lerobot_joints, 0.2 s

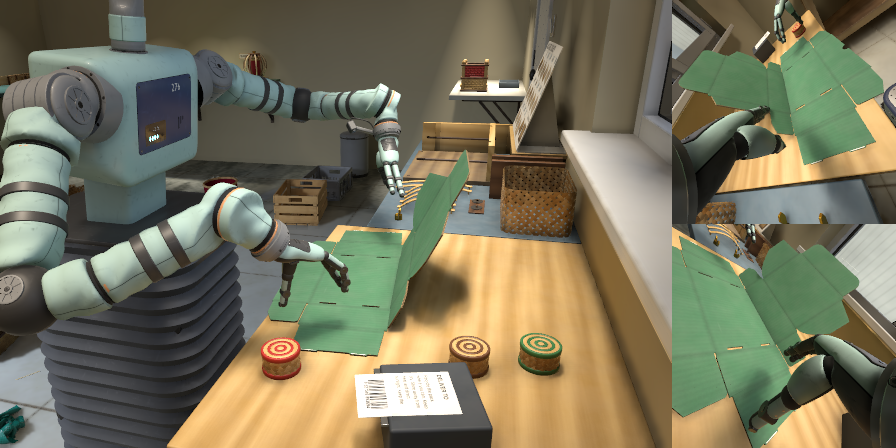R joints 18 45 -16 121 70 -77 28, 452 -193 870, 8 13 -99, 82 56 14, 81, tips 13 -11 103, 18 89 104, 3 90 106. L joints 40 65 -29 100 112 -82 -9, 487 270 912, -3 7 -100, -44 89 7, 51, tips 12 -62 88, 22 -122 80, 3 -130 85. Torso joints 246. Base. Camera 702 -930 1279, -25 90 -35, 96 26 -2
{"right_j1.pos": 18.2, "right_j2.pos": 44.5, "right_j3.pos": -15.8, "right_j4.pos": 121.0, "right_j5.pos": 70.3, "right_j6.pos": -76.9, "right_j7.pos": 28.0, "right_grip.pos": 100, "right_thumb_x.pos": 13.3, "right_thumb_y.pos": -10.8, "right_thumb_z.pos": 103.2, "right_index_x.pos": 17.9, "right_index_y.pos": 89.1, "right_index_z.pos": 104.2, "right_middle_x.pos": 2.8, "right_middle_y.pos": 90.0, "right_middle_z.pos": 105.6, "left_j1.pos": 40.4, "left_j2.pos": 64.6, "left_j3.pos": -29.0, "left_j4.pos": 100.5, "left_j5.pos": 112.2, "left_j6.pos": -82.0, "left_j7.pos": -8.6, "left_grip.pos": 63, "left_thumb_x.pos": 11.7, "left_thumb_y.pos": -62.2, "left_thumb_z.pos": 88.3, "left_index_x.pos": 22.5, "left_index_y.pos": -122.0, "left_index_z.pos": 79.8, "left_middle_x.pos": 3.4, "left_middle_y.pos": -129.9, "left_middle_z.pos": 84.9, "t1.pos": 246.0, "forward.pos": 0.0, "left.pos": 0.0, "turn_left.pos": 0.0}

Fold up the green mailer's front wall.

{"right_j1.pos": 15.2, "right_j2.pos": 46.4, "right_j3.pos": -15.2, "right_j4.pos": 124.6, "right_j5.pos": 73.4, "right_j6.pos": -72.8, "right_j7.pos": 19.3, "right_grip.pos": 100, "right_thumb_x.pos": 12.5, "right_thumb_y.pos": -10.7, "right_thumb_z.pos": 103.2, "right_index_x.pos": 17.8, "right_index_y.pos": 88.9, "right_index_z.pos": 104.4, "right_middle_x.pos": 3.8, "right_middle_y.pos": 90.0, "right_middle_z.pos": 105.6, "left_j1.pos": 40.4, "left_j2.pos": 64.5, "left_j3.pos": -29.1, "left_j4.pos": 100.4, "left_j5.pos": 112.2, "left_j6.pos": -82.1, "left_j7.pos": -8.6, "left_grip.pos": 63, "left_thumb_x.pos": 11.7, "left_thumb_y.pos": -62.2, "left_thumb_z.pos": 88.3, "left_index_x.pos": 22.5, "left_index_y.pos": -121.0, "left_index_z.pos": 80.8, "left_middle_x.pos": 3.4, "left_middle_y.pos": -130.1, "left_middle_z.pos": 84.8, "t1.pos": 246.0, "forward.pos": 0.2, "left.pos": 0.0, "turn_left.pos": 0.0}
